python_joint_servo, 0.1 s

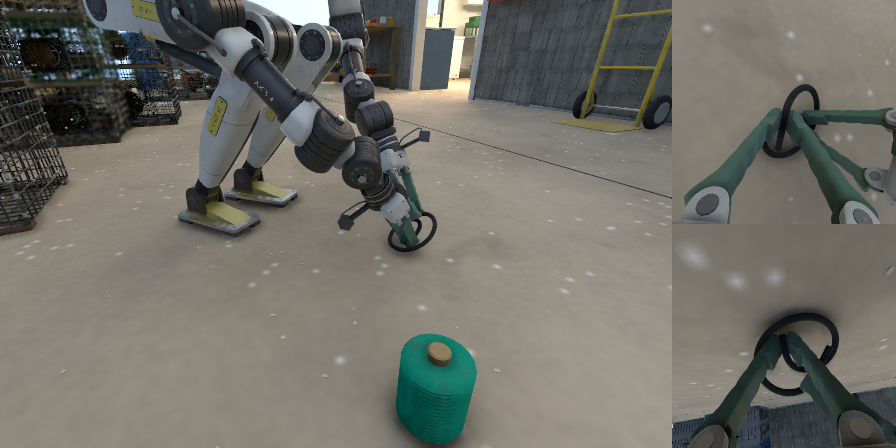R joints 47 -7 -4 51 -23 -27 146, 525 -36 31, 30 48 -82, -79 61 6, 8. L joints 51 7 -63 65 19 -31 44, 525 18 74, 54 -24 -81, -17 -97 17, 8. Torso joints 14. Camera 658 -706 402, -38 81 -44, 91 42 -1
right.servo_j([0.818, -0.130, -0.075, 0.886, -0.405, -0.478, 2.554])
right.gripper.move(0.008)
left.servo_j([0.894, 0.129, -1.102, 1.138, 0.329, -0.537, 0.771])
left.gripper.move(0.008)
torso.move(0.014)

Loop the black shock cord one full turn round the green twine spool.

right.servo_j([0.832, -0.125, -0.084, 0.864, -0.411, -0.470, 2.539])
right.gripper.move(0.000)
left.servo_j([0.900, 0.083, -1.208, 1.005, 0.511, -0.423, 0.753])
left.gripper.move(0.000)
torso.move(0.015)
